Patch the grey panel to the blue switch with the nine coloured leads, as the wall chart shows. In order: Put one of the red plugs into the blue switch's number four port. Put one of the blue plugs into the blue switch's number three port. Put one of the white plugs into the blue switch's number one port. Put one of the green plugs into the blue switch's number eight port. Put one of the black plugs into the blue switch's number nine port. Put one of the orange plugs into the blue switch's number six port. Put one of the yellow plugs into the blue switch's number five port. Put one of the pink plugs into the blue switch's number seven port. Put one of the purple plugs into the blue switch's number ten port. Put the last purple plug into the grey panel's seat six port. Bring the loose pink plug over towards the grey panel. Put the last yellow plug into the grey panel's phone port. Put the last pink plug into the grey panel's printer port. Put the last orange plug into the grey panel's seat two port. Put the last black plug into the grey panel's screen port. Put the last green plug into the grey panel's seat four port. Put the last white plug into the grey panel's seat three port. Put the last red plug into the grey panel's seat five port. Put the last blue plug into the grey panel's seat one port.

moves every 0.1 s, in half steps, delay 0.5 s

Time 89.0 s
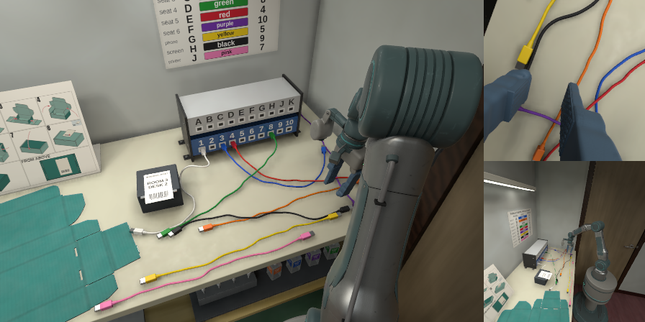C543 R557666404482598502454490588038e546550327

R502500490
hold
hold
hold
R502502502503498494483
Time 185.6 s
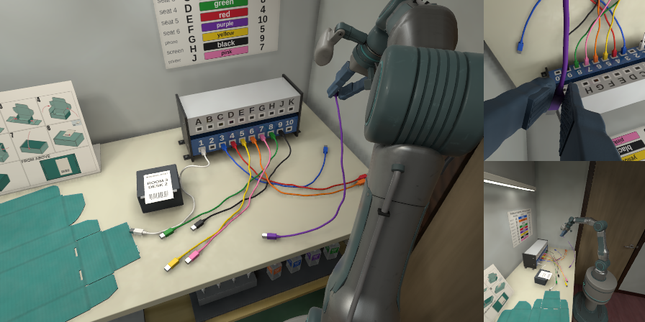C543 R554615437468587538407464506012e545548321

R473592541498474502500
R473590542498478502500
R476584543498482500500
R477578543500486498500
R480566541500492498500
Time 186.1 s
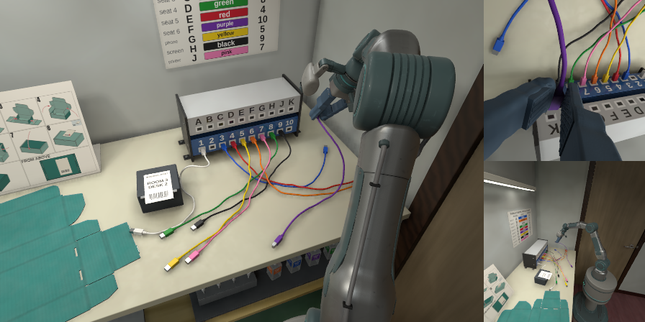C543 R547640449460588525409463484012e549558341

R483556537
R486542532
R487532528502500500500
R490520524
R493512521
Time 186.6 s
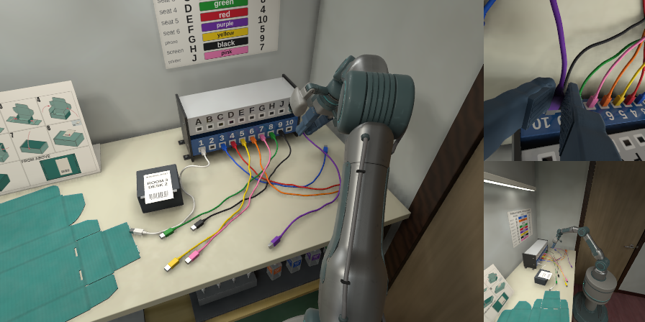C543 R541663461456588516413462468012e550574361

R495502511
hold
hold
hold
R499498498
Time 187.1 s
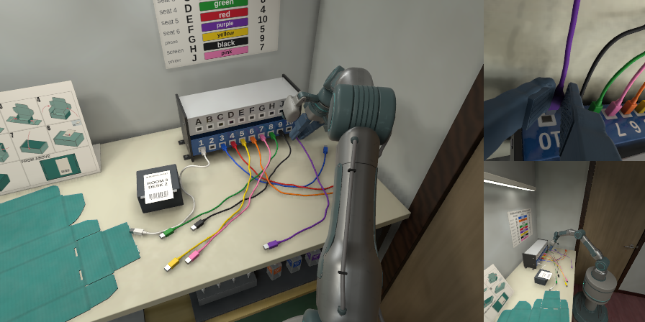C543 R538673469456588516413462468012e550584370

hold
R498498500501498502500
R495496505502494507500
R494496509504494509500
R496498509503496505500
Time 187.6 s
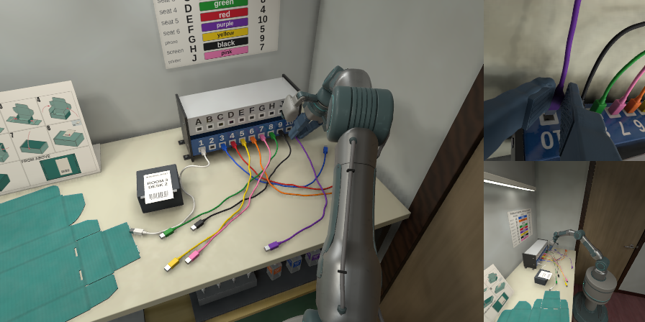C543 R537674470456588516413462468012e550586371

R497498505
R495496505
R495496505
R497496503
hold
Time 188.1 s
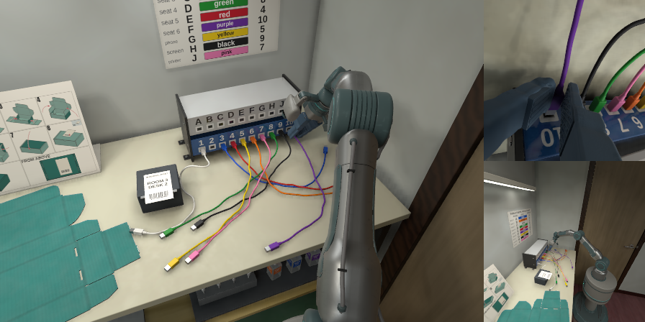C543 R537674472451586516416459464012e551588373

hold
hold
R495496509
R493496517504502501500
R490496522
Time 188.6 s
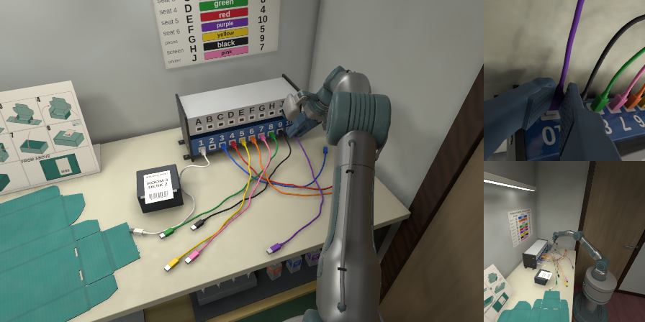C543 R536674473451586515416459464012e551590374

R490496522
R490498522
hold
R496500509
R497498503
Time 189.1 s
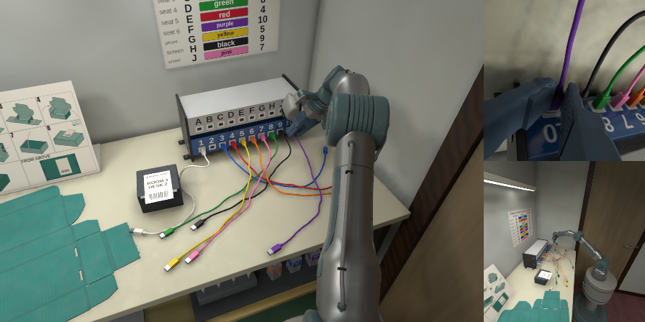C543 R536674474451586515416459464012e551591375

R499498498502500501500
R500496494
hold
hold
R500496494498498499510
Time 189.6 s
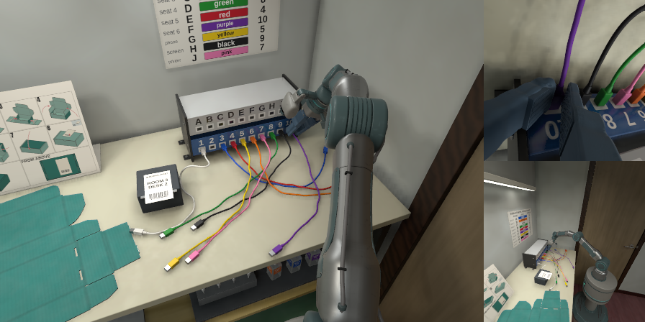C543 R535674476451586516416459464012e551593376

R500496494498498499503
R498494493
R500484492
R505470491
R513458476501492498500
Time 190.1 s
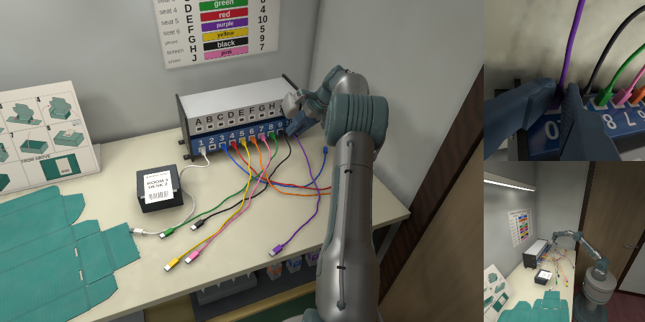C543 R535674476451586516416459464012e551592375

R516454457501484496523
R510460438500474494500
R499470428498468493500
R490480423497464492500
R487484421499462493500
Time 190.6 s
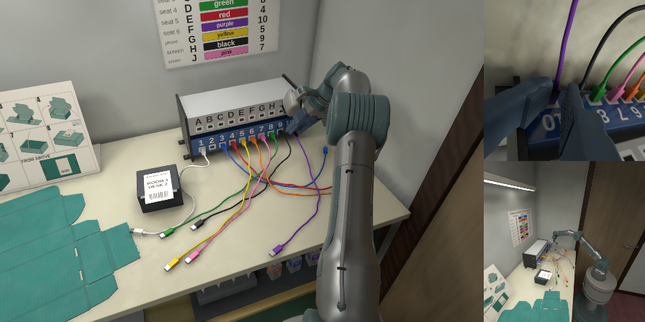C543 R536670474451586515417459463015e551591374

R486488419499462493500
R485492418498462492500
R482498418499462492500
R481500419500462492500
R481502418502462493500
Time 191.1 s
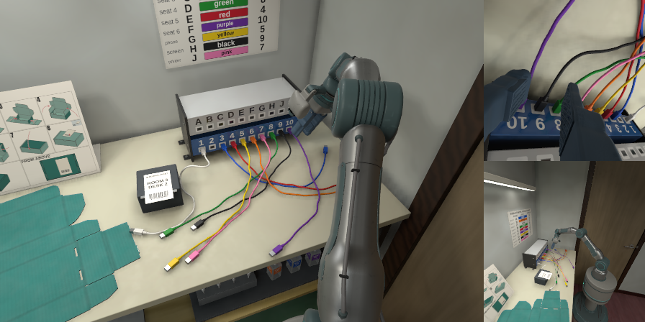C543 R537662457453588502427463443038e550580367

R482502419502462493500
R481502420501462492500
R481502420502464492500
R483502419503464494500
R483502420504462494500
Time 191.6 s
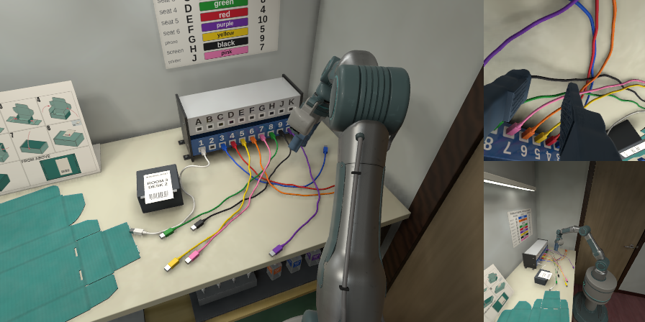C543 R533661436461591488448468421038e545569357

R482500421504462492500
R483502422504462493500
R482502422505464495500
R482502422505464495500
R484502423506462496500
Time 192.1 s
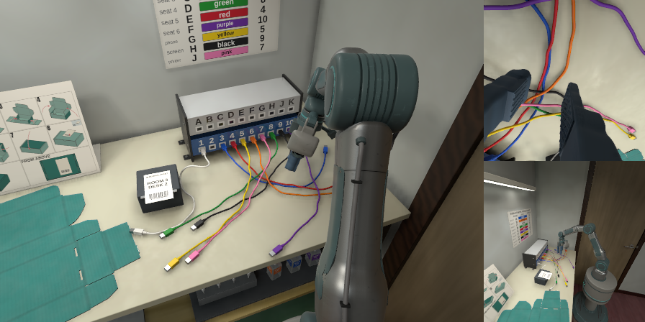C543 R529663415472594480476473407038e540559345

R483502422504462496500
R483504422504464496500
R482506424507464497500
R483508424507462497500
R485510426507462498500
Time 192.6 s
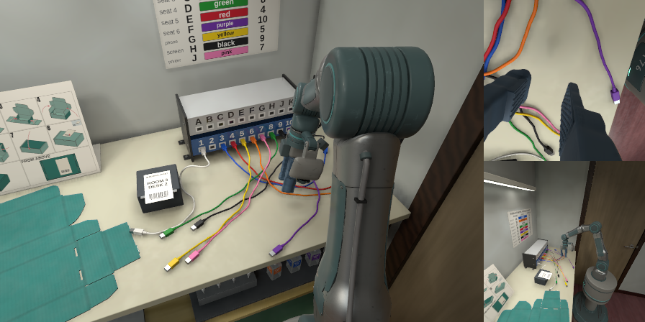C543 R525664395485596478508479403038e535551331

R485514428506464500500
R485516433506466501500
R490514448504474500500
R494510465503484499500
R497504483500492500500
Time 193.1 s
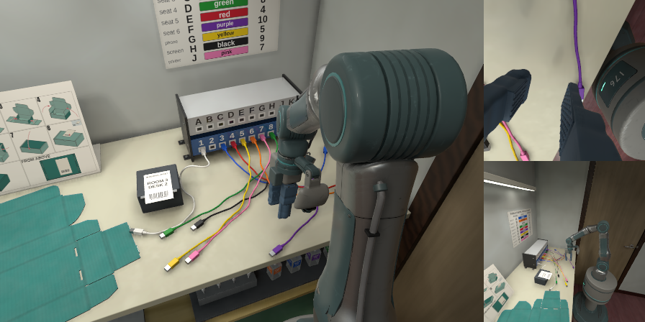C543 R521666377494598480538483409038e532545315

R499500494
hold
hold
R505510496500500500483
R510524497
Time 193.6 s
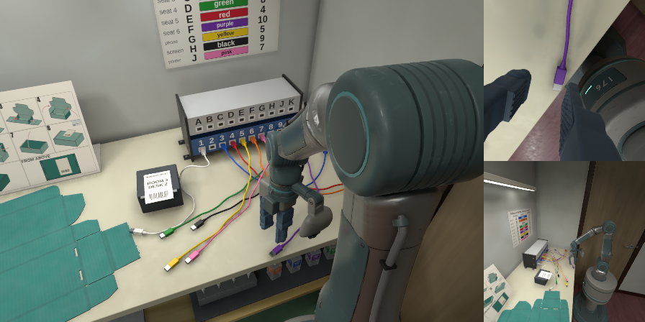C543 R518670362500599484561488422038e531543303

R514534498500498500500
R516536499
R513536500
R508532499
R504524498
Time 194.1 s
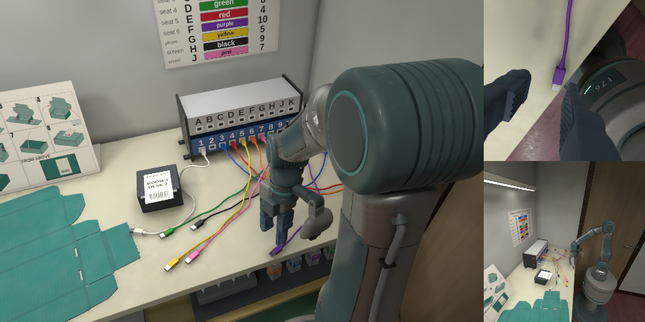C543 R518671361499599484562488422038e531543304

R501518498
R500514500
R499512502
hold
R498506499502498501492
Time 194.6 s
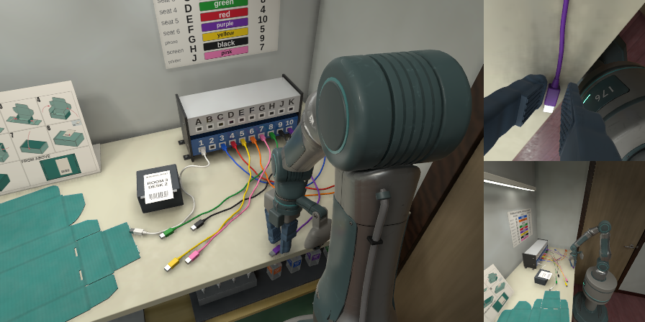C543 R521681361499599483562487423021e531545312

hold
hold
R497504500500500500500
R497504500500500500493
R497504500502500501493
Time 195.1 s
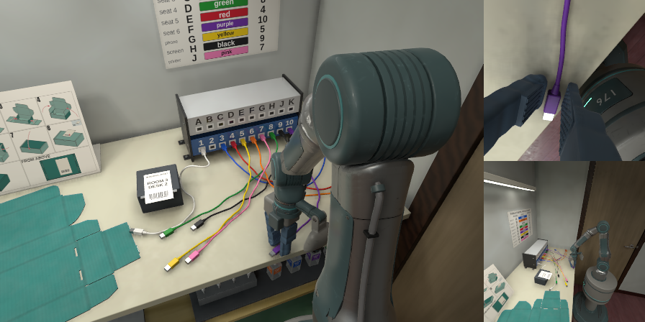C543 R521684362500599484562487423021e530545315

R497504500502500501493
hold
R498496499
R498480499
R500462497
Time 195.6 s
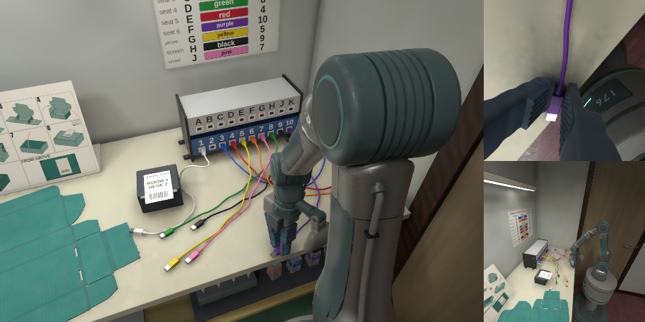C543 R521684362500599484563487423013e530545315

R501454498
R501464498
hold
hold
hold
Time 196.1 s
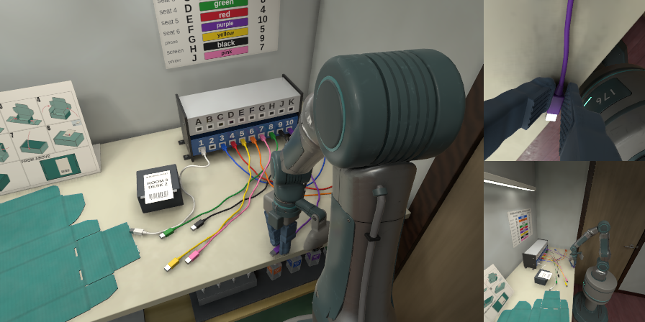C543 R521682362500599484563488423012e530545313

R499486504499506502500
R497470510500514500500
R497450520500524500500
R495436528498530499500
R494428532497536501500
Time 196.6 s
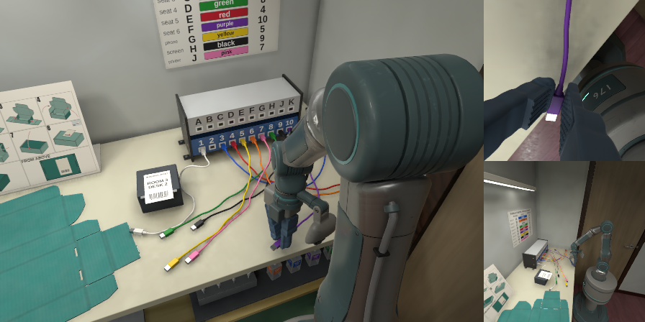C543 R521676362500599484563488423012e531544307

R493426533498538499500
R494426535498538499500
R494430538500536500500
R493438542499536502500
R491446545498538501500
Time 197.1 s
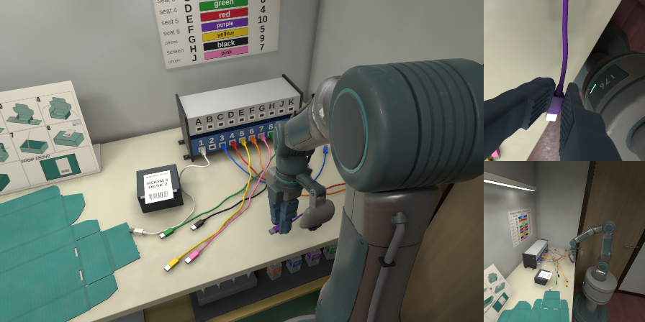C543 R520665367497599484547487413012e532543304

R491456553498538500500
R490466559500538500500
R489476564500538500500
R489482567500536500500
R489490574500536500500
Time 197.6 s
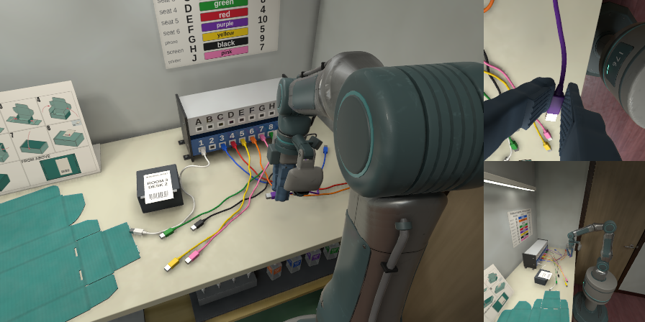C543 R518647377492598485514486402012e532543302

R488498578500538502500
R487502580500538502500
R486502578501538502500
R488502579500536500500
R487502581500536500500
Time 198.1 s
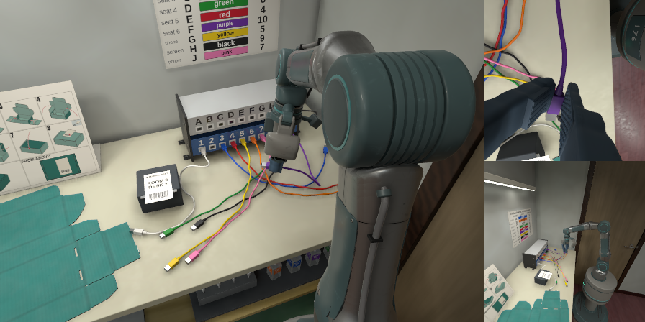C543 R516640393488598487483485403012e532545312

R487502580501538502500
R487502579501538502500
R488502578501538502500
R487506577501538501500
R487514575501538501500
